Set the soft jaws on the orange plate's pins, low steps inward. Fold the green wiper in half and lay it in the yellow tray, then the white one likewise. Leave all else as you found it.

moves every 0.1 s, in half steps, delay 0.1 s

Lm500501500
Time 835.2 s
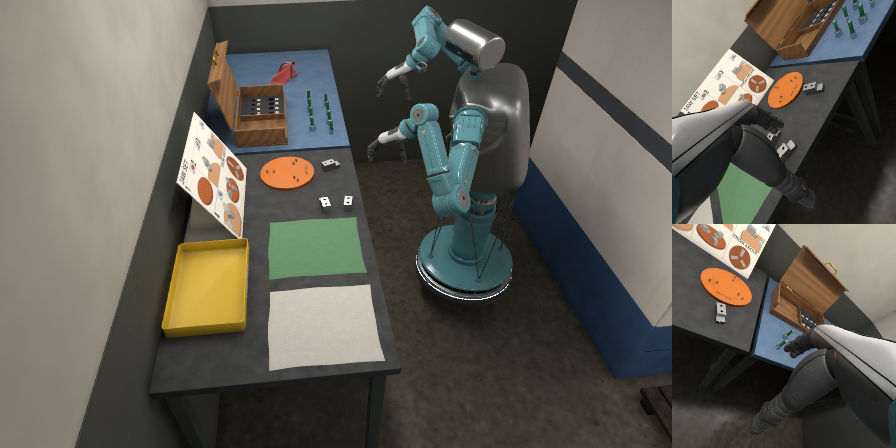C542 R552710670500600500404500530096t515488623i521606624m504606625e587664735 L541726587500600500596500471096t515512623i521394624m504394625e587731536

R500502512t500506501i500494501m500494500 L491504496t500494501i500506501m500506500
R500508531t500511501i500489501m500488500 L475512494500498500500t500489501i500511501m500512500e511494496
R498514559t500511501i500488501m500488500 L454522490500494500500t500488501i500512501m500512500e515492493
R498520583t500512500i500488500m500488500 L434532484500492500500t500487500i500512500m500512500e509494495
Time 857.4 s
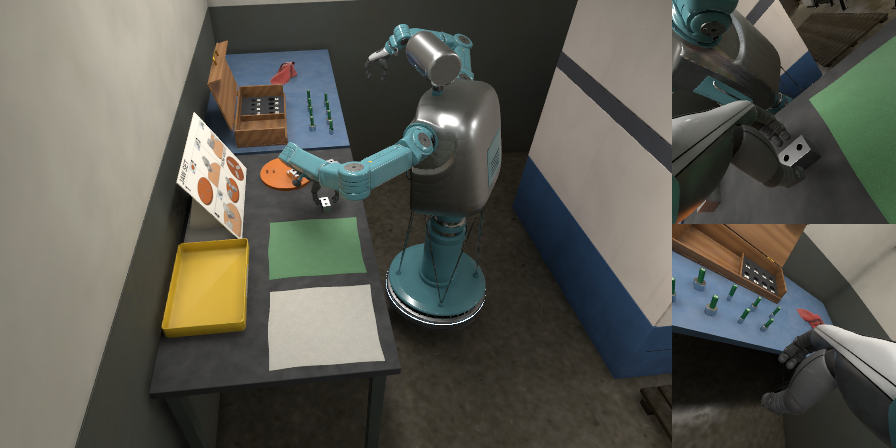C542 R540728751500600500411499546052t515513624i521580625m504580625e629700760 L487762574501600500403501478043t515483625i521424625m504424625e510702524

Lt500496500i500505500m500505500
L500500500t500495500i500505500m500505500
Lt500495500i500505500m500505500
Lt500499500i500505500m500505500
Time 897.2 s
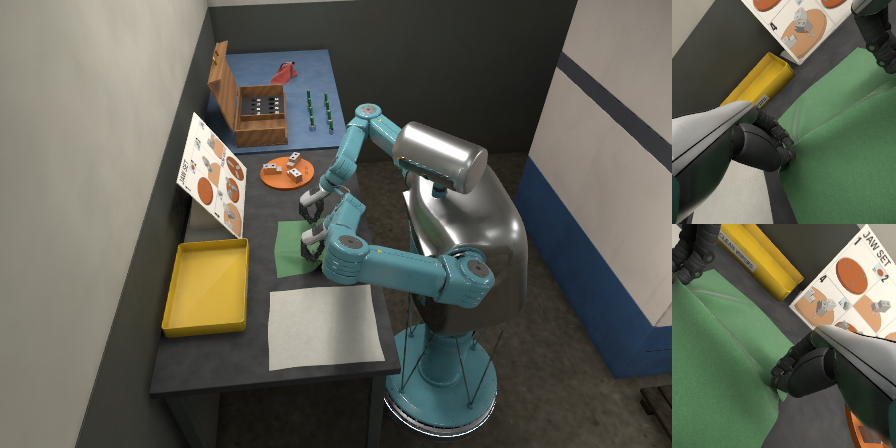C542 R476761548500600500400500491004t515537624i521555626m504556626e525708620 L480758503500600500600500509000t517455623i521440624m504447625e502689435

Ri500521499m500518499
Ri499513499m500511499
Ri500506499
hold
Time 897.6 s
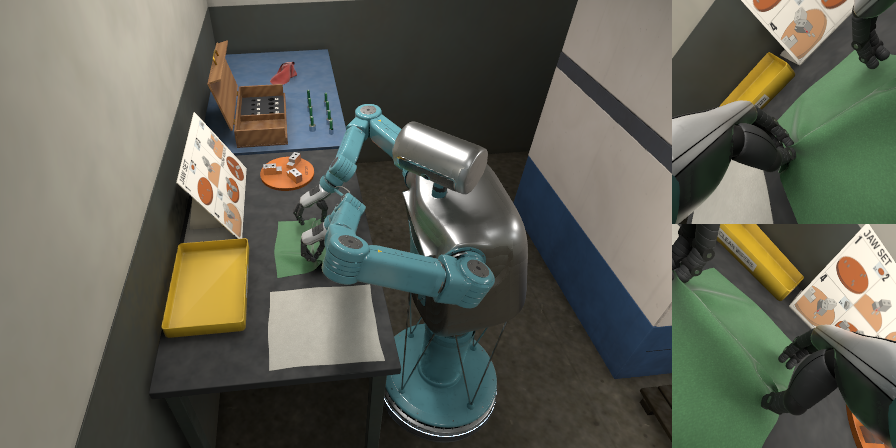C542 R476761548500600500400500491053t515512624i521581626m504580626e525708620 L480758503500600500600500509000t517455623i521440624m504447625e502689435

hold
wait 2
R500506500
R500518500
R500528500
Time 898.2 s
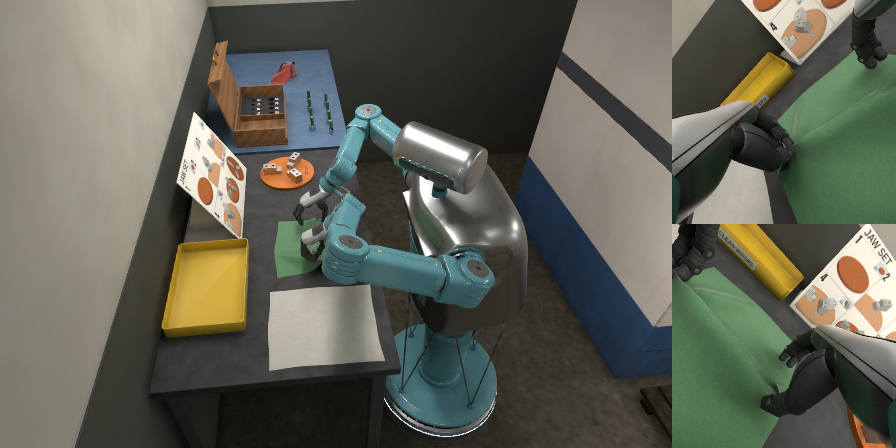C542 R476762548500600500400500491058t515511624i521583625m504583626e525708620 L480758503500600500600500509000t517455623i521440624m504447625e502689435

R500530500
R500522500
R500504500
R502500499499500498500
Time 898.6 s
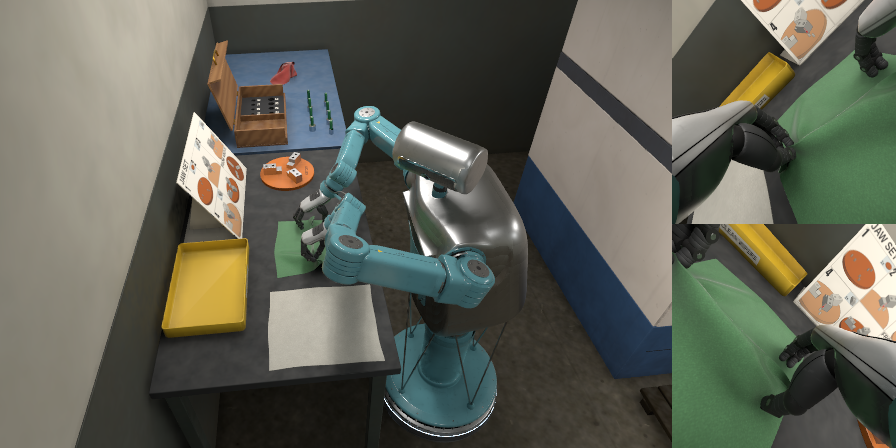C542 R476766548499600500400499491058t515510624i521583625m504583625e524710620 L480758503500600500600500509000t517455623i521440624m504447625e502689435

R500502500
hold
R500504500
hold
Rm501500500
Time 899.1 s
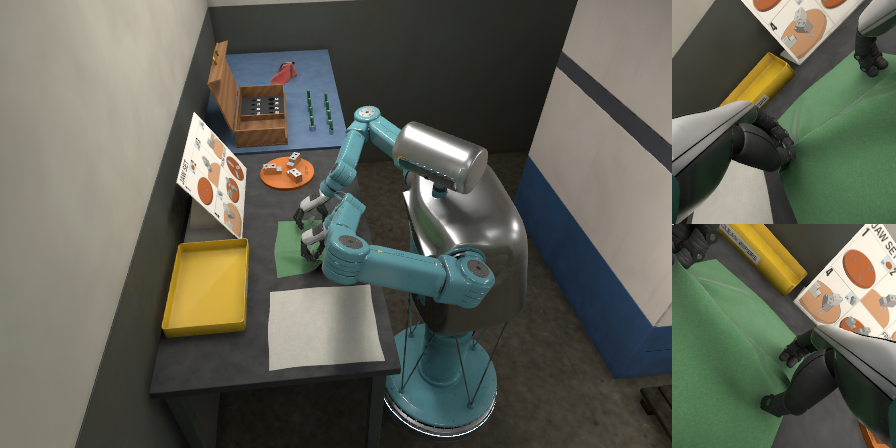C542 R476766548500600500400500491058t515510624i521583625m504583625e525710620 L480758503500600500600500509000t517455623i521440624m504447625e502689435

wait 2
R502504499
Rt500507500i500494500m500495500
Rt500512500i500489500m500489500
Rt500513500i500488500m500488500
R500504500t501503500i500488500m500488500
Rt501497500i500488500m500488500
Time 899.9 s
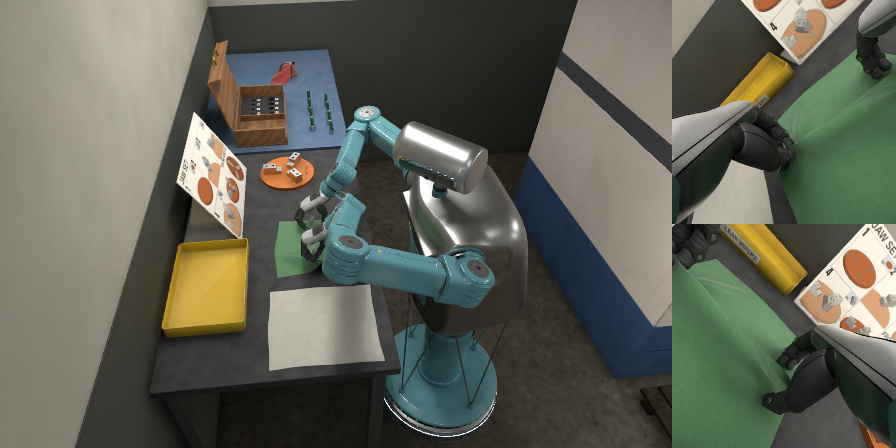C542 R476766548500600500400500491045t514515624i521574625m504576625e524710620 L480758503500600500600500509000t517455623i521440624m504447625e502689435

Rt501501500i500498500m500498500
Rt501516498i499493498m500498499
R503504501t502530494i499485495m500495497
Rt504537490i499480493m500491497
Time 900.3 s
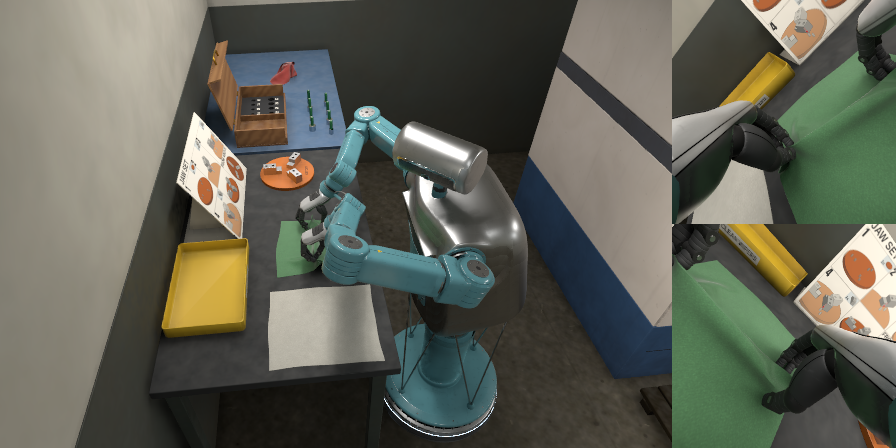C542 R476766548500600500400500491038t514515624i521568625m504569625e524710620 L480758503500600500600500509000t517455623i521440624m504447625e502689435

Rt503528490i499484494m500490497
Rt502515494i500489496m500491498
R500500500t501514495i500489497m500493499
R500502500t502515494i500487496m500495499
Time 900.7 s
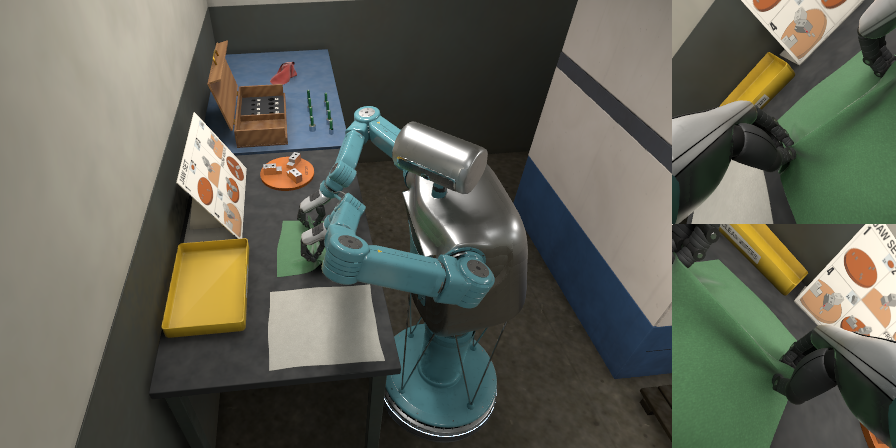C542 R476767548500600500400500491000t516541620i520555622m504558622e524710620 L480758503500600500600500509000t517455623i521440624m504447625e502689435

R500506500t501516493i499486495m500494499
Rt501513495i498488496m500495499
Rt500508498i498492498m500497500
Rt499504500i499494499m500499501
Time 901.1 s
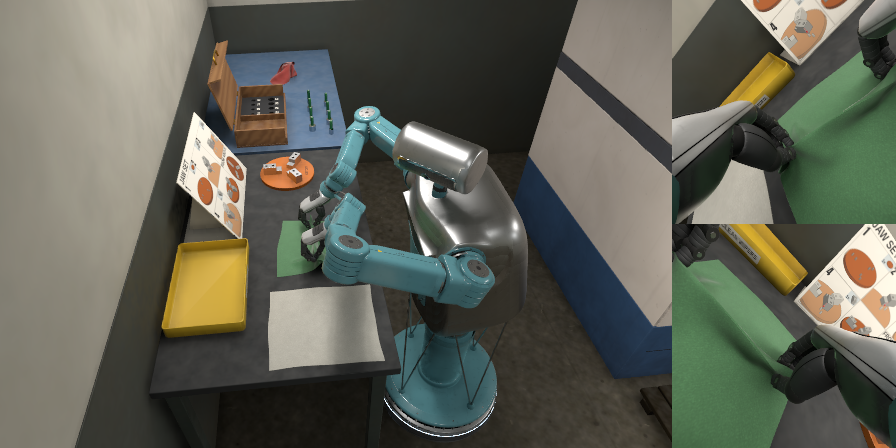C542 R476767548500600500400499491000t517540621i521554623m504555623e525710620 L480758503500600500600500509000t517455623i521440624m504447625e502689435

Rt500502500i500496499
Rt500500501i500497500
Rt499499501i500498500m500500501
Rt499498501i500499500
Rt500502499i500497499m500499500
Rt500507498i500493498m500497499
Rt500509497i500492497
hold
R503502501t500510497m501497499
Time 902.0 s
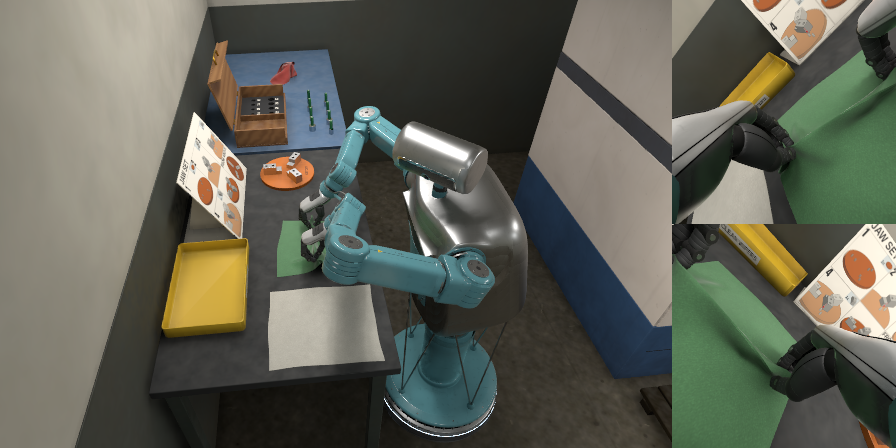C542 R475767548499600500400499491000t517538623i521552624m504553624e524710620 L480758503500600500600500509000t517455623i521440624m504447625e502689435

R504492502501500497500
R504480502i499492497
R501472502
R500468500i499491497m500497499
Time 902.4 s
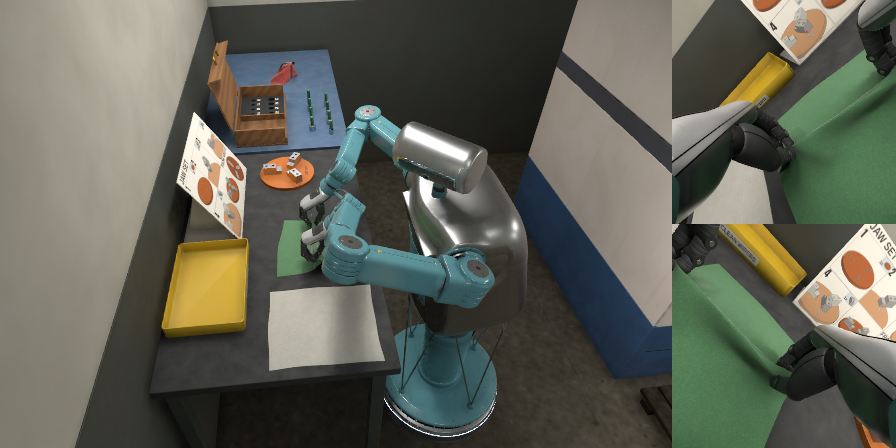C542 R476764548500600500400500491000t517538623i521552625m505552624e525710620 L480758503500600500600500509000t517455623i521440624m504447625e502689435

R500466500t500510497
R500472500
R500486500502500499500t500511496m500497499
Rt500512496i499491497
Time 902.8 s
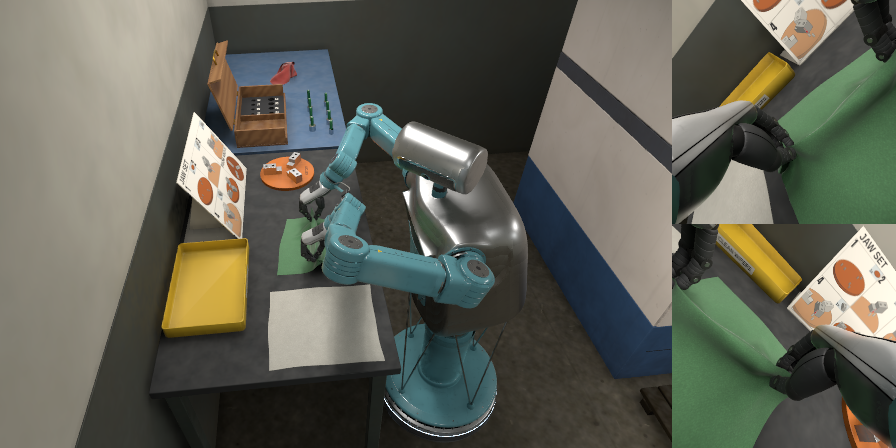C542 R476758548500600500400500491000t517538623i521552625m505552624e525708620 L480758503500600500600500509000t517455623i521440624m504447625e502689435

hold
Ri499490496
Rm500497499
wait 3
Rm500497498
hold
hold
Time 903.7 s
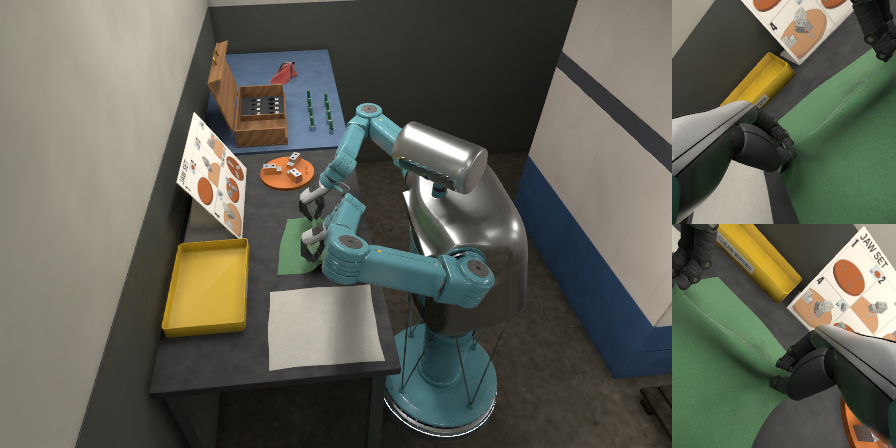C542 R476758548501600501400501491000t516538624i522551625m504551624e525707620 L480758503500600500600500509000t517455623i521440624m504447625e502689435

Rt500513496
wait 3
Ri498490496
hold
hold
Rm500496499
Ri499489496
hold
Rt501514495
hold
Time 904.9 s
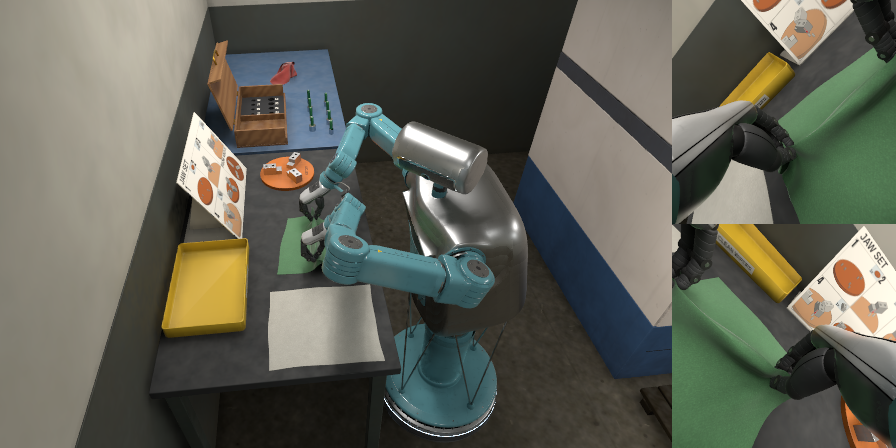C542 R476758548501600501400501491000t516538624i522551626m504550625e525707620 L480758503500600500600500509000t517455623i521440624m504447625e502689435

hold
Ri498489496m501496498
hold
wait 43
R500478500 L500478500
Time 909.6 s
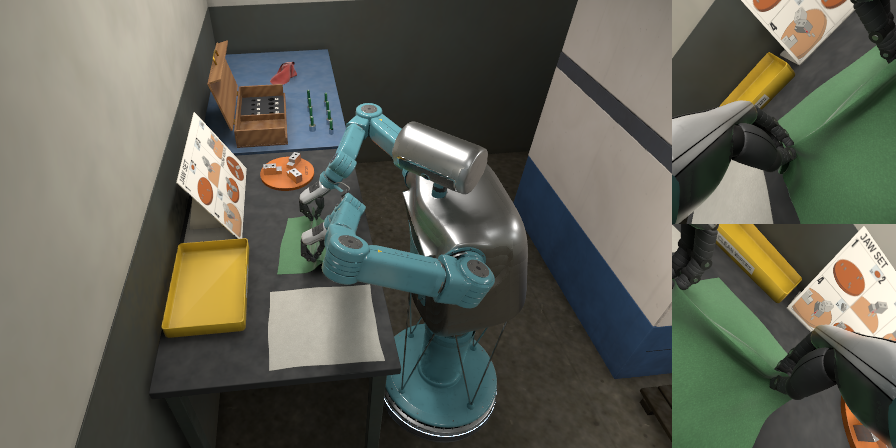C542 R476758548501600501400501491000t515537624i520551626m505549624e525707620 L480758503500600500600500509000t517455623i521440624m504447625e502689435

R499454498 L500452500
R499424498498500501500 L500422500
R497404499 L499404498
R490392499499500503500 L490392499e523446491
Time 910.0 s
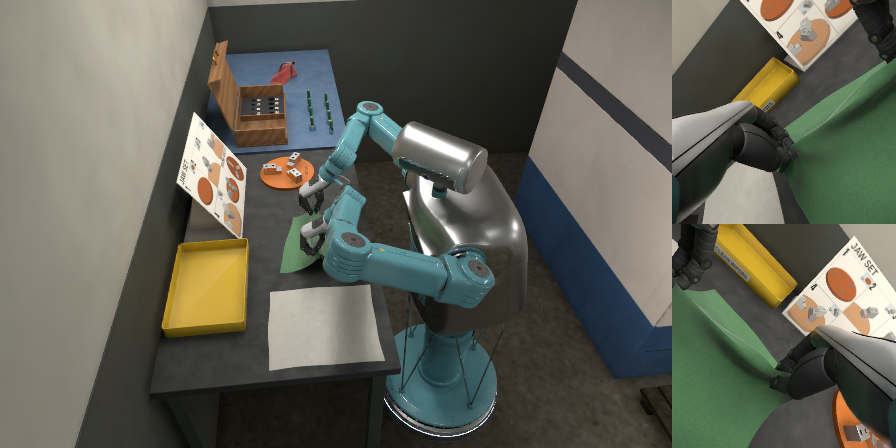C542 R476749548500600500400500491000t515537624i520551626m505549624e525705620 L480748503500600500600500509000t517455623i521440624m504447625e504685433

R478392495500500504500 L477392497499500503500e524448493
R459402490499500505500 L460402491499500505500e521460488
R442416481500500507500e467458468 L442416481498500508500e517470485
R430440461500500512500 L430442461499500510500
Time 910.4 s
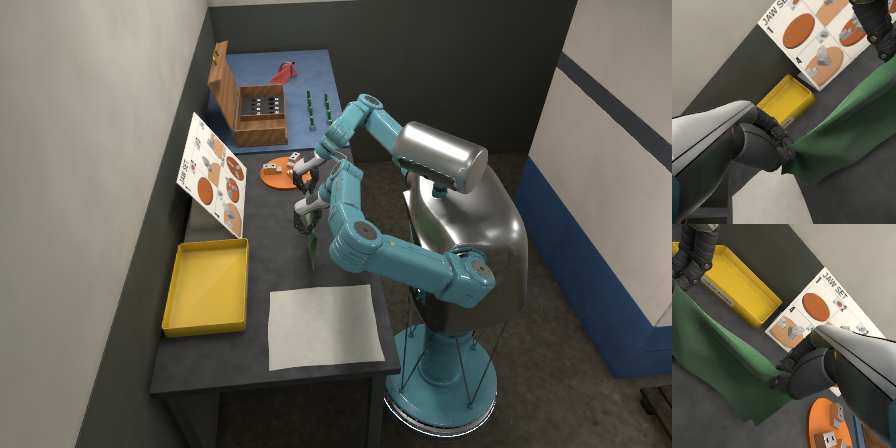C542 R471726547497600499400497491000t515537624i520551626m505549624e522697617 L475726502498600500600502509000t517455623i521440624m504447625e508675431

R424466439499500514500 L426466439499500514500
R421488423498500513500 L424488424499498514500
R424498420498498513500 L426500419498498513500
R426502419498498513500 L427502418500498512500
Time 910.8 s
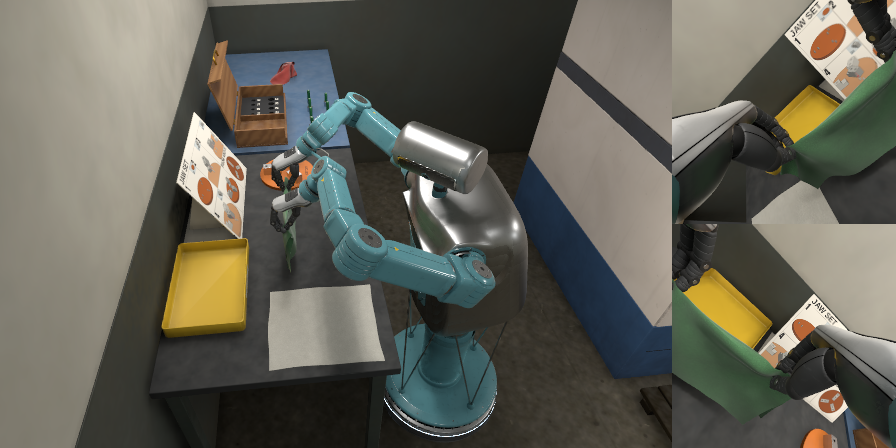C542 R455717535490599499401489491000t515537624i520551626m505549624e510690605 L459717490489599499599511510000t517455623i521440624m504447625e510674423

R425504417499500514500 L428502419500500512500e507518445
R425504417498500515500 L426502419498500513500e507516454
R424508420498498515500 L427506420498498513500e505522457
R426522430498498515500 L428522431499498514500e501532462
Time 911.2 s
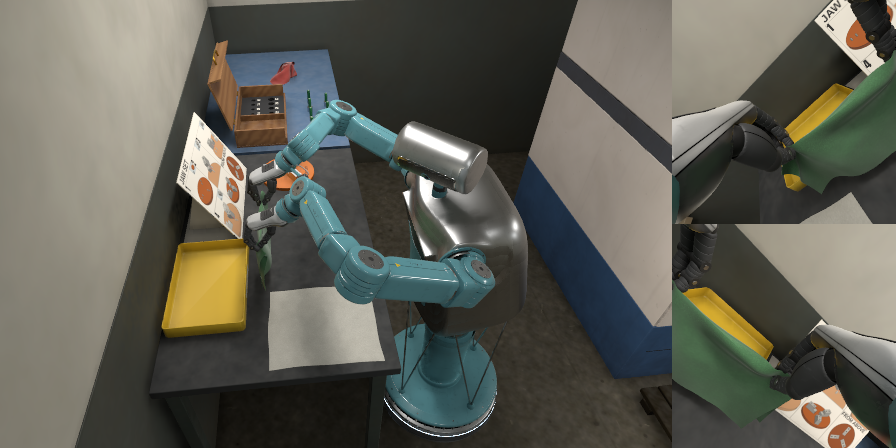C542 R439717518481598498402481490000t515537624i520551626m505549624e498689589 L443718473481598498598519510000t517455623i521440624m504447625e511678411

R430542442498498515500e472522445 L433542442499500517500e495536473
R439564464498500515500 L442562465498500515500e490542487
R450572483496500516500 L451570485499500514500e484542500
R455574494497500514500 L456570496498500513500
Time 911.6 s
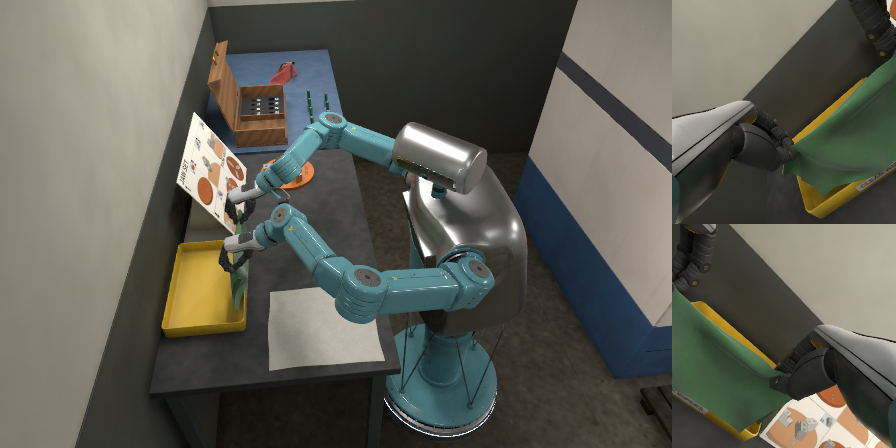C542 R423725506471596497405471489000t515537624i520551626m505549624e492693577 L428726460471596497595529511000t517455623i521440624m504447625e510685405

R449568496497500511500 L451564497499500510500
R445558493499500510500 L448558494501500509500
R445556493501500509500 L445554493501500509500
R445554493500498507500 L443552494498500508500
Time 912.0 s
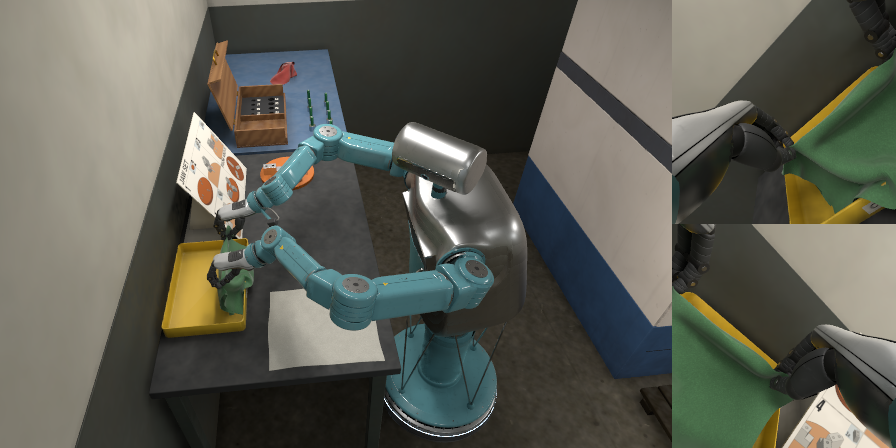C542 R412739504463593496408463490000t515537624i520551626m505549624e489702573 L418740459464593496593536510000t517455623i521440624m504447625e506695408

R443554494498500508500 L443552494498500508500e484536535
R443552494498500508500 L445550493501500509500
R445550493499500510500 L445546493501500509500
R445546493499500510500 L445544493499500510500
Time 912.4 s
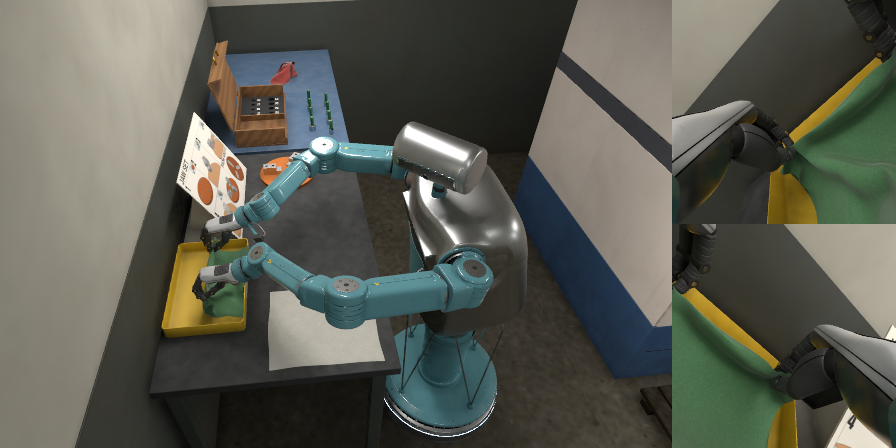C542 R400750503459591495410459490000t515537624i520551626m505549624e487710566 L405750458459591495590541510000t517455623i521440624m504447625e502704415

R446542495498500508500 L447540497499500510500
R453534496498500508500 L454534497500500507500
R463528497500500507500 L463526497500500507500
R480516498 L477514497
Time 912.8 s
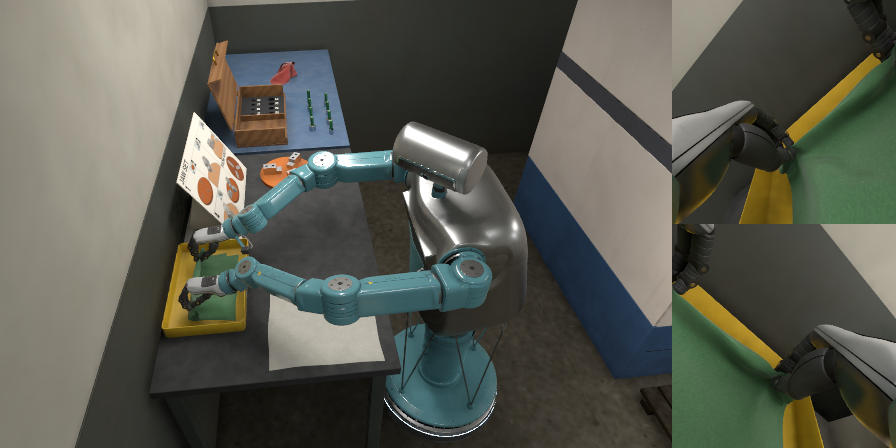C542 R389758502454588494412453491000t515537624i520551626m505549624e486716555 L394759457454589495588546510000t517455623i521440624m504447625e500713425

R493506500
hold
hold
hold
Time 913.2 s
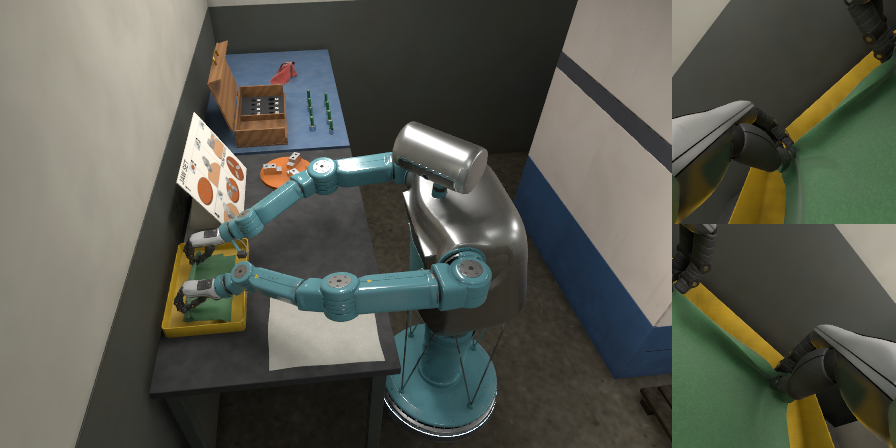C542 R386761501452588495413452490000t515537624i520551626m505549624e487718552 L391761456452588495587548510000t517455623i521440624m504447625e500716429

hold
hold
hold
hold
hold
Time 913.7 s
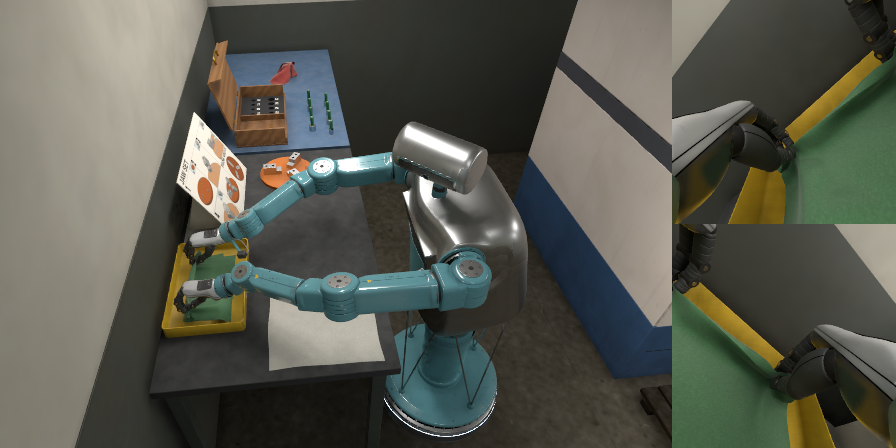C542 R386761501452588495413452490000t515537624i520551626m505549624e487718552 L391761456452588495587548510000t517455623i521440624m504447625e500716429

hold
R498496501499500503500t501513495i500491496m500499499 L497496499501500502500t500493497i500502499m500504498
R497492502t500500499i501505500m499511502 L496492498499500503500t499507501i500494501m500492501
R496492500499500503500t500482501i501523502m499521502 L495490499499500503500t499525502i500482501m500478501
R496490500500500504500t500473501i500529501m500530501 L495488499500500504500t498534502i500478501m500475500
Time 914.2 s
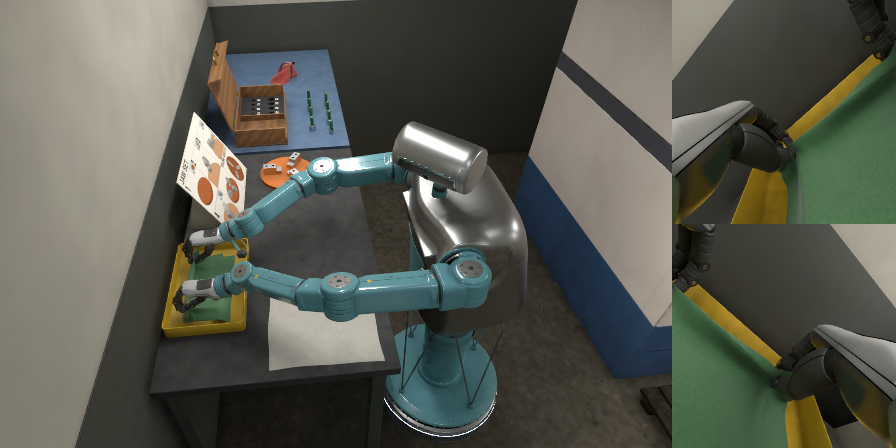C542 R386760502451587494414451491002t515537624i521553626m504555625e487718552 L391760456451587494586549510002t516458623i521437624m504443625e500716429

R497490499i500521499 L497488499
R498488501499500503500i500514498m500514499 L499486498i500492500m500488499
R500482500 L500480500m500493500
R503476501499500498500 L503476501
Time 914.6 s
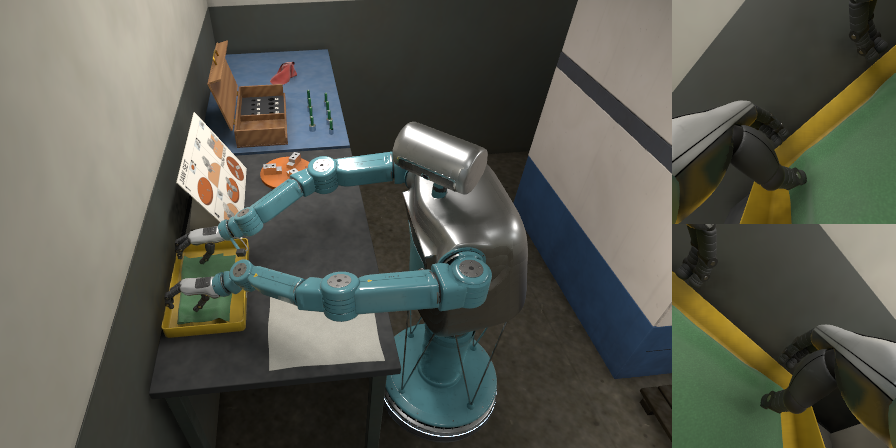C542 R385757502449586494415448491055t515512625i521581626m504582625e487718552 L390757456449586495586551510055t515488624i521417625m504419625e500715429

R505466501500500496500 L505466501501500497500
R510458501501500495500 L510460501500500493500e502464487
R530458503501500490500 L530456503501500490500e503452470
R551460507501500486500 L551462504501500486500
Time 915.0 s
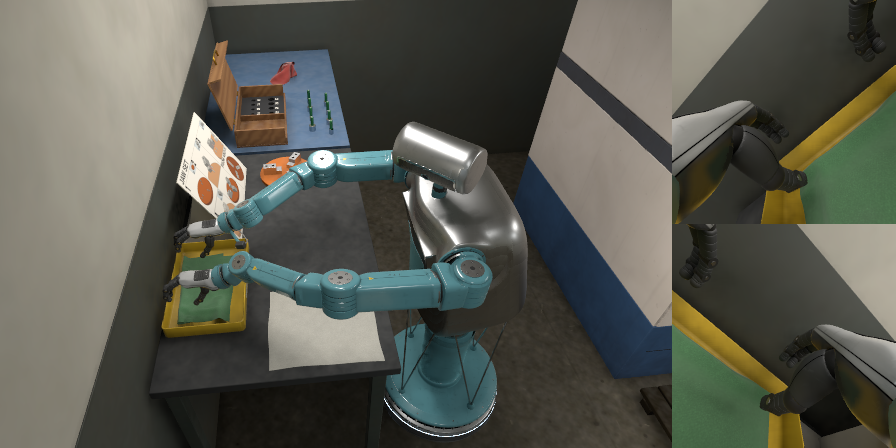C542 R387750502452587494413451491058t515511625i521583625m504583625e486713555 L392750456452588495587548510057t515489624i521417625m504417625e500710426

R571466509503500482500 L570468507501500483500
R581476510504500479500 L581476510502500480500
R588480510503498477500 L587478509503500477500e520456451
R591480508503498477500 L591478508502500476500e521456457
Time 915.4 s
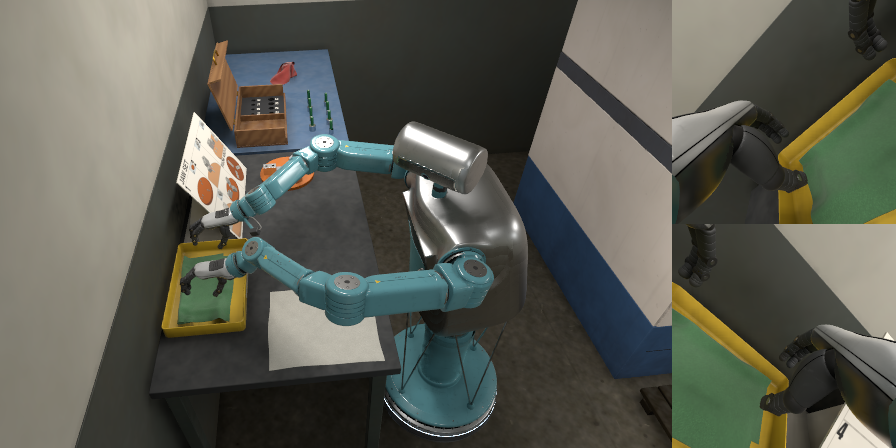C542 R400744504461592496408461490058t515511625i521583625m504583625e487706566 L405744458461592496592539510057t515489624i521417625m504417625e503701415

R597482502503500477500 L597482502502500476500e524460455
R602492490503502477500 L603490492503500477500e527468449
R601500474502500480500 L601500474502500480500e535478437
R600508461501500483500 L600510461502500485500e540486431
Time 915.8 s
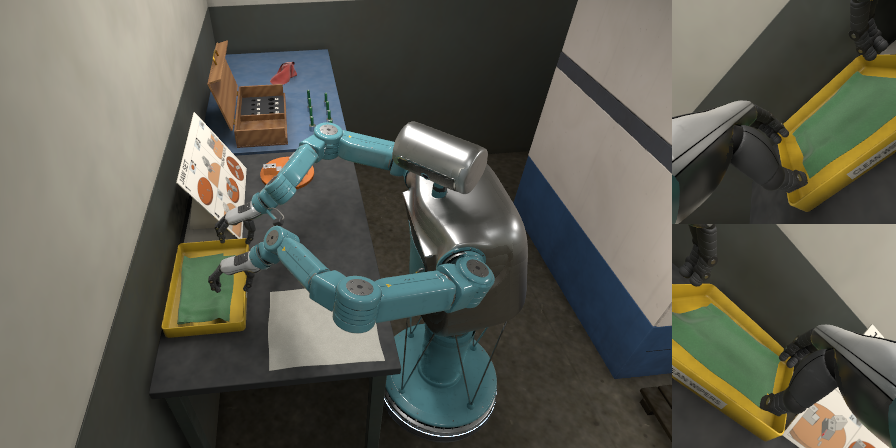C542 R424741503477597497403477489058t515511625i521583625m504583625e490700574 L429740457478597498597522511057t515489624i521417625m504417625e508692405

R599514452502500487500 L598516453502500487500
R599520448503500489500 L597518449502500487500
R598520446503502489500 L596520447502500487500
R597520444500502488500 L595520445500500488500
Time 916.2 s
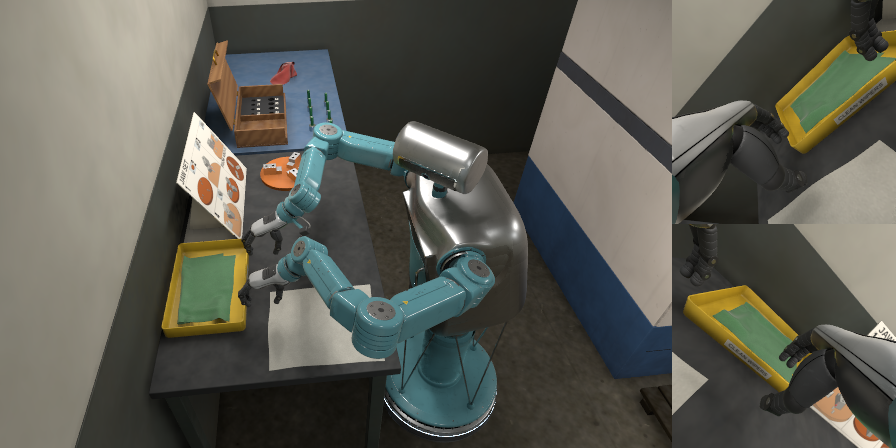C542 R445744493486599498402486489058t515511625i521583625m504583625e489698571 L450744447486599499598514511057t515489624i521417625m504417625e518691389

R595520445500500488500 L595520445500500488500e564506436
R596520447501500490500 L595520445502500487500e571506439
R596520447503500489500 L594520446502500487500e576512440
R594522446503500489500 L594524446501500490500
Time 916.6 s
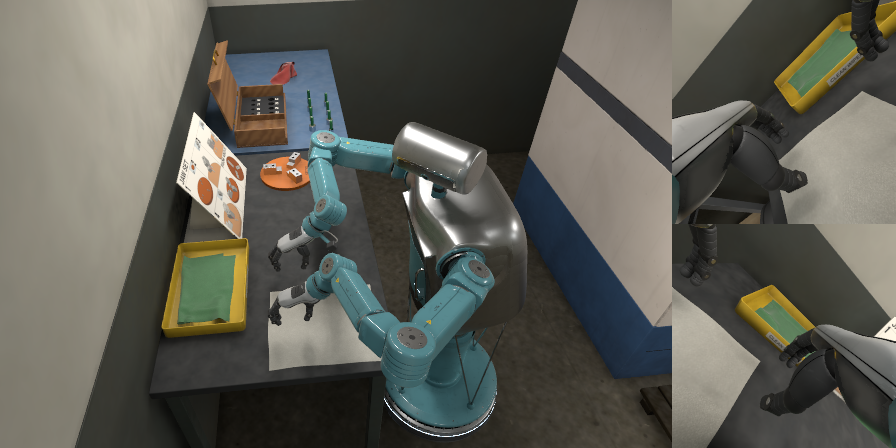C542 R463748483492600498401492490058t515511625i521583625m504583625e487698560 L468747437492600499599508511057t515489624i521417625m504417625e531693375

R587536450501500490500 L588536452501500490500
R575550457500500493500 L576550459501500490500
R546554475 L547554474
R519548489501500497500 L519550489
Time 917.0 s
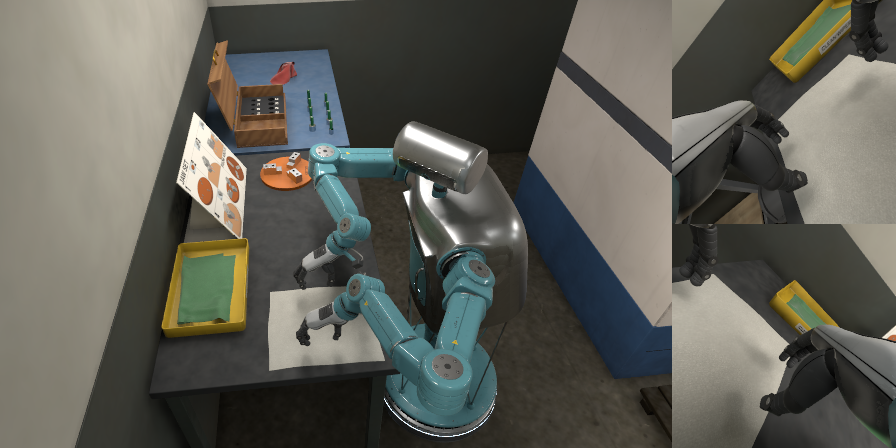C542 R484756472499600500401499490058t515511625i521583625m504583625e487701546 L488756426499600501599501511057t515489624i521417625m504417625e548699365

R503530498 L503532498
hold
hold
hold
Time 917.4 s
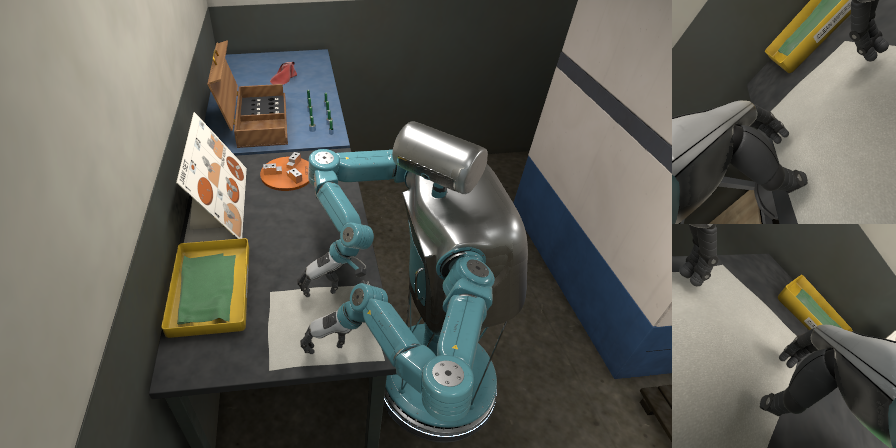C542 R485761471500600500400500490058t515511625i521583625m504583625e487705543 L489762425500600500599500511057t515489624i521417625m504417625e549703364

hold
hold
hold
L499500498
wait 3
R500506500 L498506501
R500518500 L498518501499502498500
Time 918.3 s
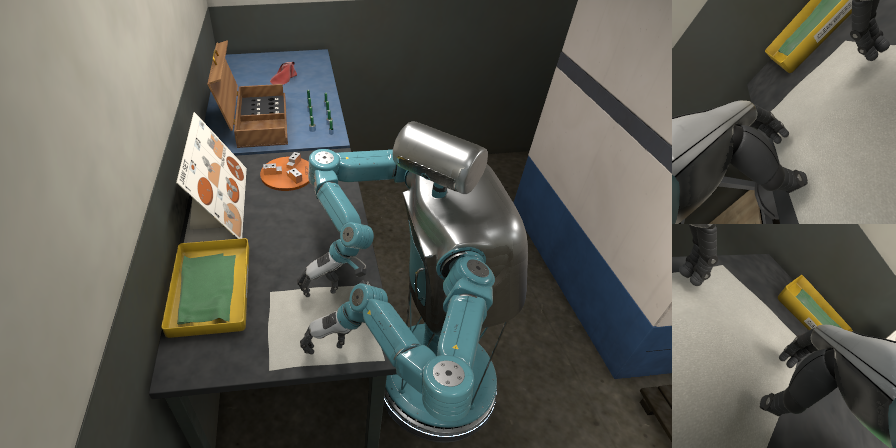C542 R485761471500600500401500490058t515511625i521583625m504583625e487705543 L489762425500600500599500511057t515489624i521417625m504417625e550703364

R499528498 L498526501
R497530499 L498528501
R498522501 L500522500
R500512500 L500510500
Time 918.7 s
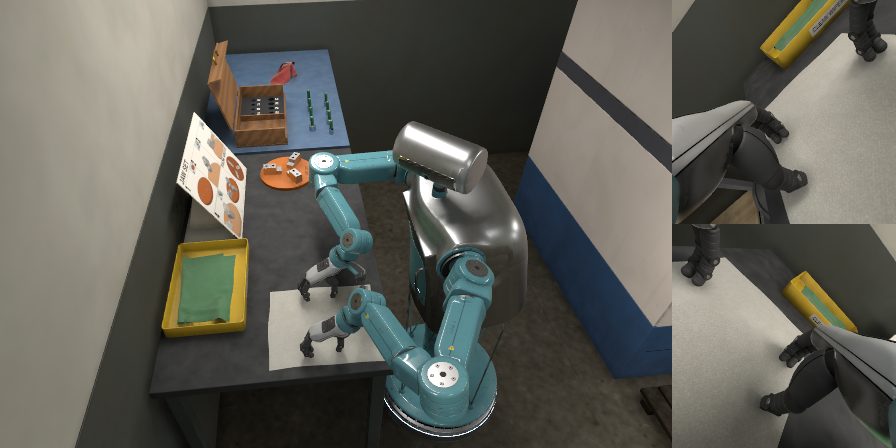C542 R484766471500600500401500490058t515510625i521583625m504583625e487707543 L489766425500600500600500510057t515489624i521417625m504417625e548705364

L500506500
R500508500 Lt501501500
R501506502t501500500 L500504500
hold
R501504502 Lm500499501
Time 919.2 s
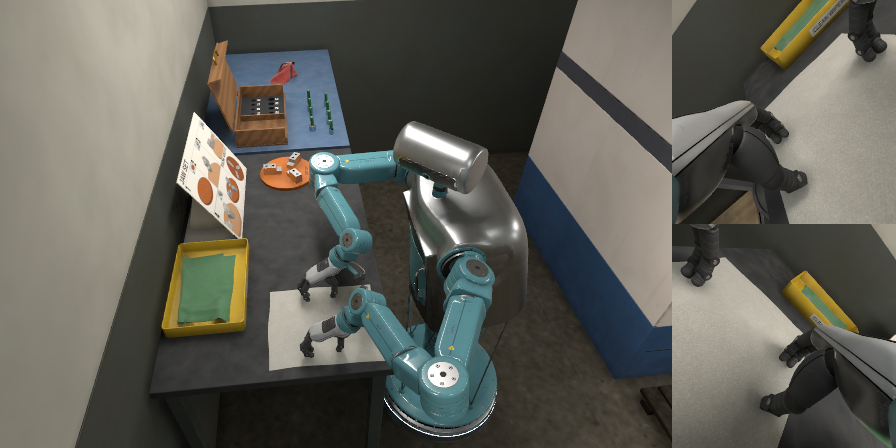C542 R484766471500600500400500490058t515510625i521583625m504583625e487708543 L489766426500600500600500510057t515489624i521417625m504417625e548705364

Li500499500
Rm501500501
hold
Lm500498501
Rt500506500i500494500m500495500 Lt500494500i500506500m500505500
Rt500511500i500489500m499489500 Lt500488500i500512500m500511500
R500504500t500512500i500488500m499488500 L502504499t500488500i500512500m500512500
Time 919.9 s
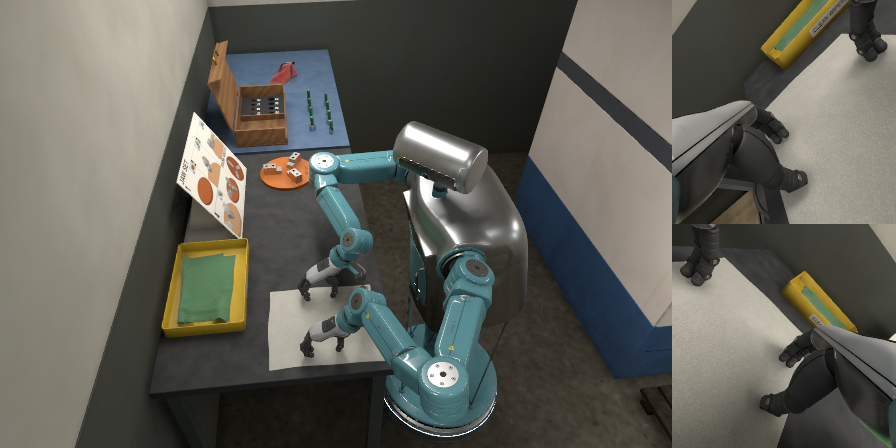C542 R484766471499600500401499490056t516511625i521580625m505583626e487707543 L489766426500600500600500510053t515487624i521420625m504418625e548705364

Rt500511500i500488500m500487500 Lt500489500i500512500m500499500
Rt500511500i500488500m500487500 Lt500490500i500511500m500496500
Rt500498499i500494500m500488499 Lt500490500i500505500
Rt500500499i500497500m500497499 Lt500497499i500505499m500504500
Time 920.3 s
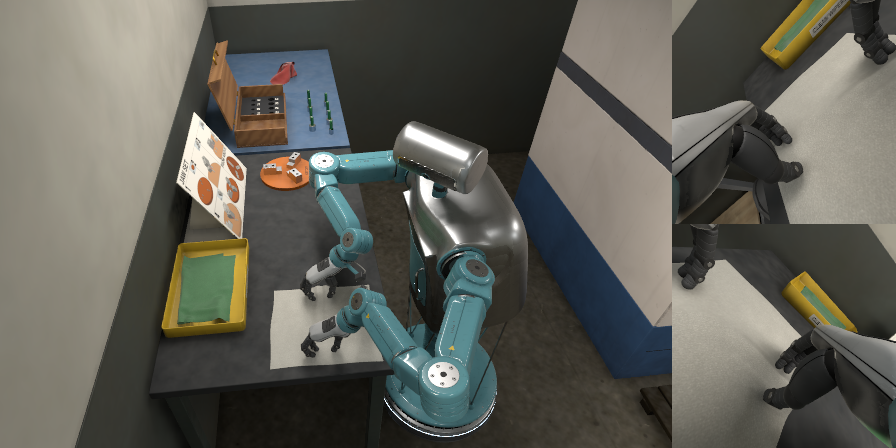C542 R484766471499600500401499490032t515521625i521565626m504570626e487707543 L489766426500600500600500510034t515475625i521431626m504420625e548705364

R503504501t501513497i500492498m500494498 Lt501486495i499514496m500511498
Rt502527494i499484495m501491497 Lt502475490i499521493m501515497
Rt503534490i499479492m501488496 L502504499t503474490i499519493m501514497
R500502500i499484493m500490496 Li500512495m500510498
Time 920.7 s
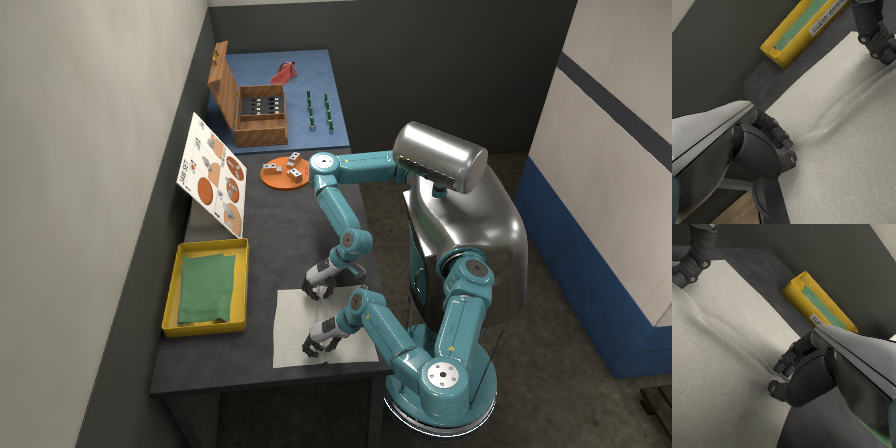C542 R484767471499600500401499490006t516536621i521554623m504561624e487707543 L489766425500600500600500510005t516459620i520445622m504432623e548705364

Rt502518492i499486494m500493498 Lt502484493i500513495m500506499
Lt502483493i499514495m500504500
Rt501514494i499487495 Lt502482492i498516494m500503499
Rt501510497i500489497m500499501 Lt502483493m500503500
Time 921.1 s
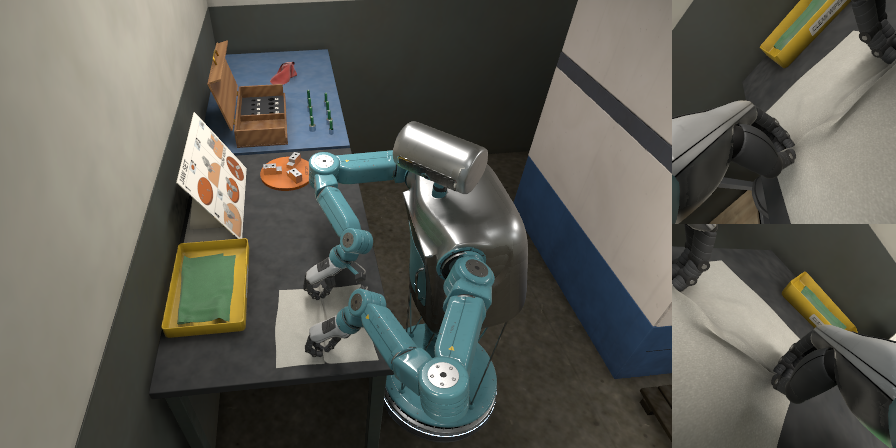C542 R484766471499600500401499490000t516540621i520554623m505554622e487707543 L489766425500600500600500510000t516457620i521444623m504440622e548705364

Rt500506499i500491498m500500502 Lt502488496i500513496m500501501
Ri500490497m500499501 Lt502490496i501512496
Rt500508498i500490497 Lt502490497i501512497
Rm500498500 Lt501490497
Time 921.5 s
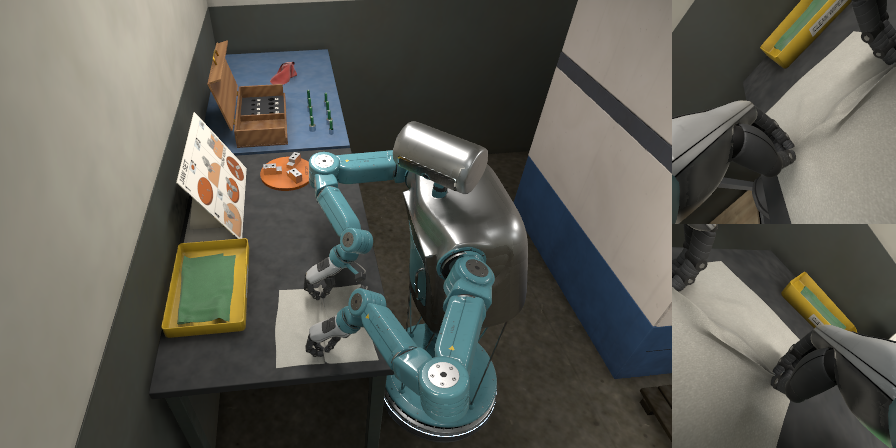C542 R484766471499600499401499490000t516539622i520553624m505553623e487707543 L489766425500600500600500510000t516458621i520445624m504441623e548705364

R501500502501502497500 L500498500t501490497
R501492502i499490497 L500490500
R500482500 L500480500m500501500
R500474500m500498499 L501472502
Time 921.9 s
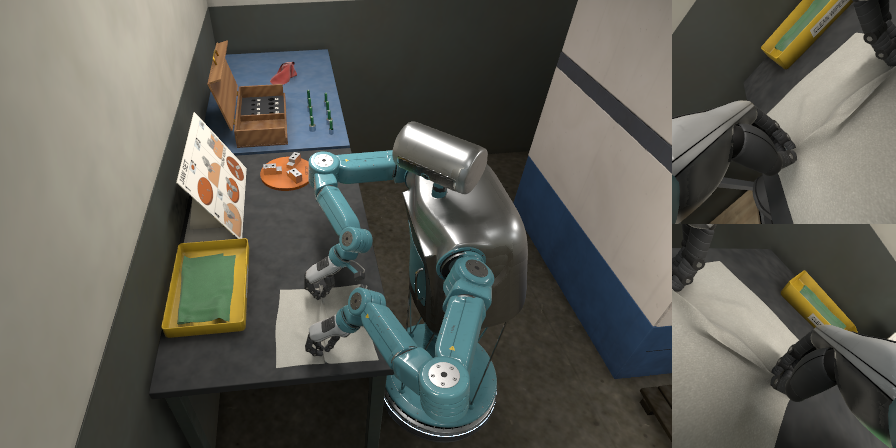C542 R484765471500600500400500491000t516539623i521552625m505552624e487707543 L489765425501600500600499510001t516459623i521446625m504441623e549704364

R499470498t501510497i499490496 L499470503t501490496
R499470498 L499470503
R499476498502500499500 L498476501t501490497
Rm500498500
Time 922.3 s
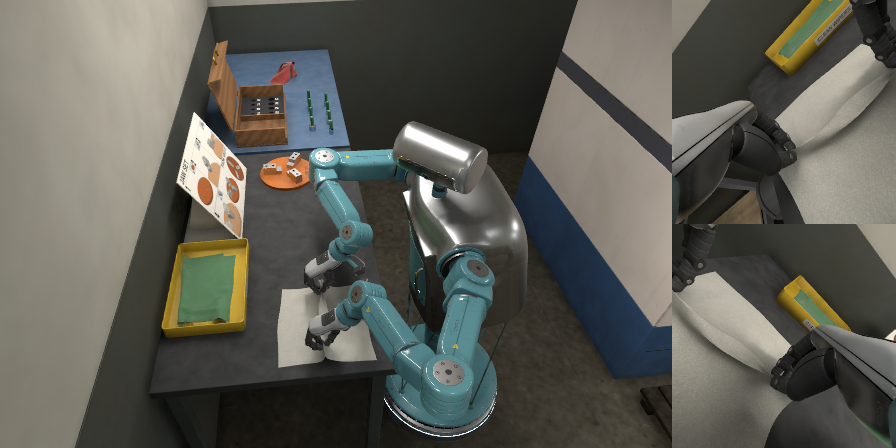C542 R484759471500600500400500491000t516539623i521552625m504552623e487704543 L489758426500600500600500510000t516459623i521446625m504442623e549702364

L500498500
hold
Ri499490496 Li499511496
hold
hold
Rt501511496i498490496
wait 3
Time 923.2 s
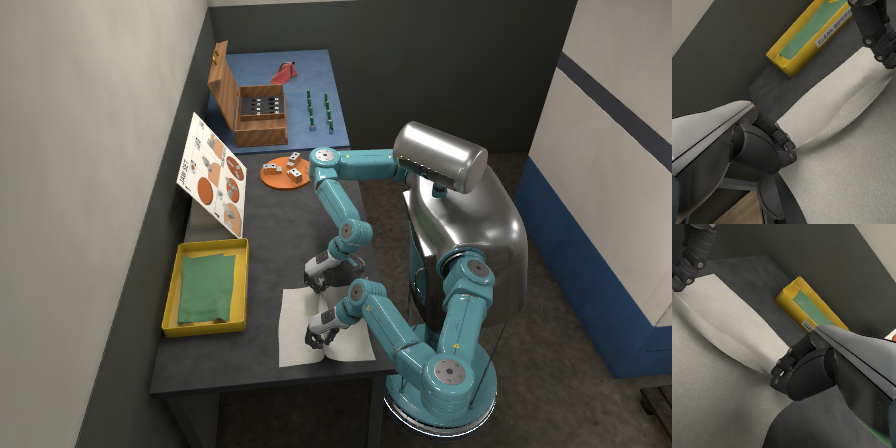C542 R484758471501600500400501491000t515538623i521551625m504551624e487703543 L489758426500600500600500510000t516459623i520445626m504442623e549702364

Rm500498499
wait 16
R502478499 L500478500
R502452499 L500452500501500502500
R500420500 L500422500
R498400501499498503500e514426508 L500402500e509458507
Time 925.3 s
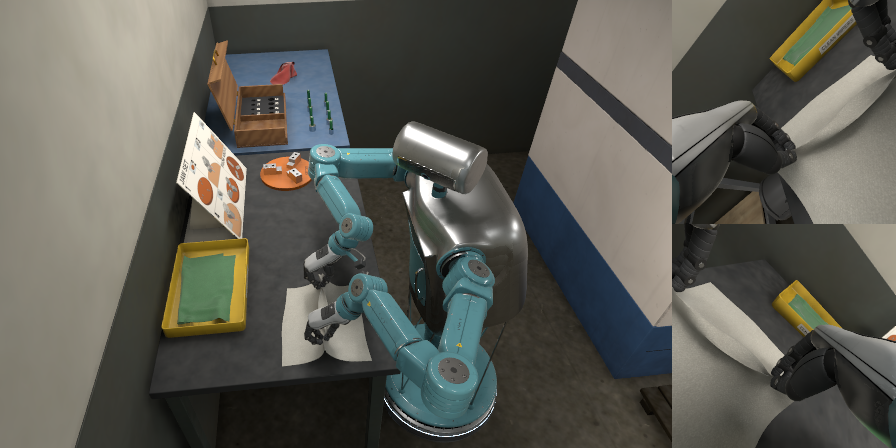C542 R485751471501600500400501491000t515538623i521551625m504550624e488700543 L489751426500600500600500510000t516459623i520445626m504442623e550700364

R490392499e519420508 L491392501498500501500
R480392498500500504500e522418510 L479392501498500504500
R458402500500500507500e526424517 L457402502500500507500
R439414507498500508500 L438416509501500509500
